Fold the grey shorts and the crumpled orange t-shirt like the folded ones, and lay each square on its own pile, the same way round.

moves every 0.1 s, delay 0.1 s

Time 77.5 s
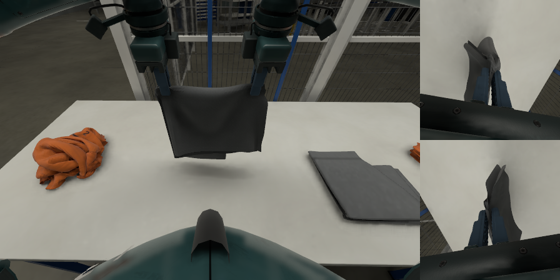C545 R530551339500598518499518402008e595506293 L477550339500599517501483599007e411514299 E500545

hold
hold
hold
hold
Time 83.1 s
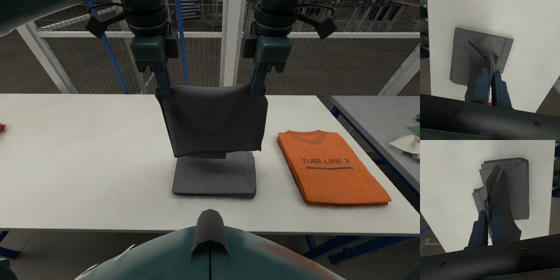C545 R530551339500598518499518402008e596506293 L477549339500599517501483599007e411514299 E500545

hold
hold
hold
hold
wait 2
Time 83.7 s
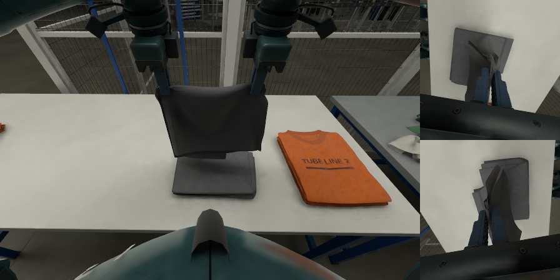C545 R530551339500598518499518402008e595506293 L477549339500599517501483599007e411514299 E500545

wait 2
R501500506501500500500 L500500506501500500500
R501500512502500500500 L501500513502500500500
R501500515503500500500 L501500516503500500500
R501500515503500500500 L501500516503500500500
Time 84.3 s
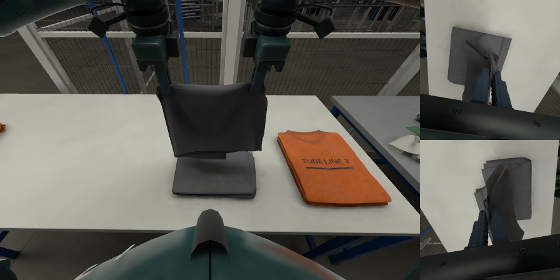C545 R531551341500598519499519402008e595506294 L477549342501598518501482598007e412515300 E500545

R501500515503500500500 L501500515503500500500
R501500515503501500500 L500500515504501501500
R501500515503501500500 L500501515
R501500515503500500500 L501501516503500500500
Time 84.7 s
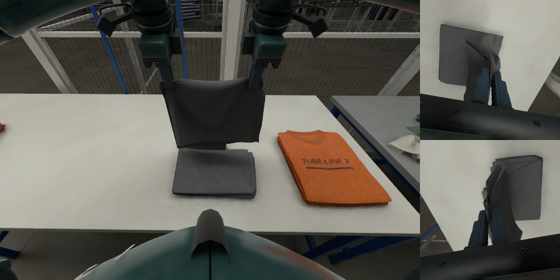C545 R531551348501597523498523403008e593507295 L478550349500597523501477597007e414515301 E500545

R501501516503500500500 L501501516504500500500
R501501516504500500500 L500501516504500500500
R501501516504500500500e497500501 L500501517503500500500
R501502517504500500500e496500502 L501501517504500500500
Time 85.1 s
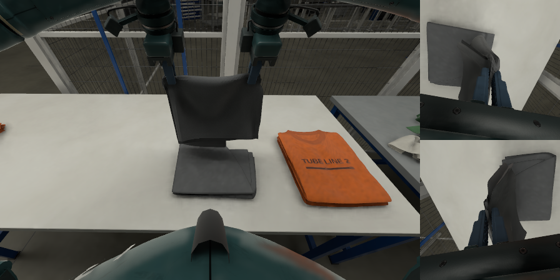C545 R532551355501596528499528404008e592509296 L478550356500596528501472596007e416516302 E500545

R501501518504500500500e495501503 L501501517504500500500
R501502517503500500500 L501501518504500500500
R501502518504500500500 L501502518504500500500
R501502519504501500500 L500502519504500500500e506499502
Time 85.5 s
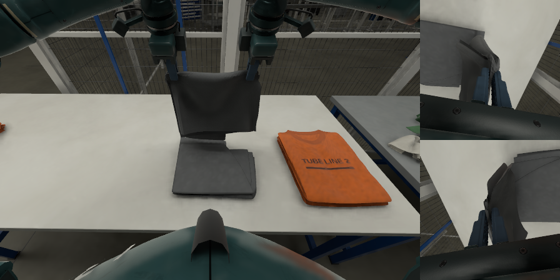C545 R532552363501595532499532405008e590509298 L478551364500595533501467595007e419517304 E500545

R501502519504500500500 L500503519504501500500
R501503520504500500500 L501503520504501500500
R502505523504500500500 L501505523504500500500
R501507525504500500500 L501506525504500500500
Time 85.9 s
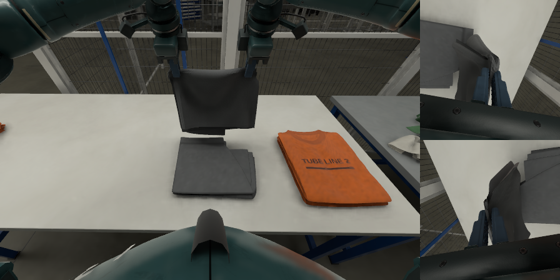C545 R533554372501593538499538407008e587511300 L479552373501593538502462593007e422518305 E500545

R501509525504500500500 L500508525505500500500
R501509523505500500500 L500511523505500500500
R501511519505500500500e494505504 L500512519504500500500
R500513515504501500500 L501513514504500500500
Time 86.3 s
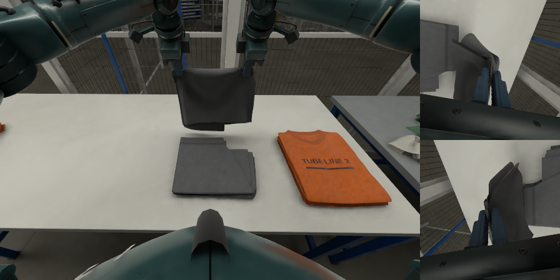C545 R533558382501590543499543410008e583515303 L479556384501590543502457590007e427521307 E500545

R500517507504500500500 L500516507504500500500
R500520499504500500500 L500520499504500500500
R500520494504500501500 L500521493504500500500e487506498
R500521490503500500500 L500520490503500500500
